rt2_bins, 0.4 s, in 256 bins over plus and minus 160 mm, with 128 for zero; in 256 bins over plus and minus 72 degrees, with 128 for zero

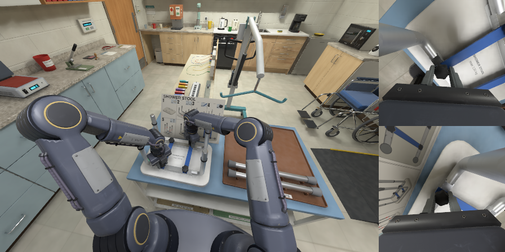R 537 88 71, 0 0 -100, -82 -58 0, 30. L 371 223 73, 0 0 -100, 76 -65 0, 35. Base. Camera 53 16 727, 69 12 -71, 18 -98 0

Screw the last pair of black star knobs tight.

0 128 127 128 128 128 207 151 128 129 128 128 128 49 254 128 128 128
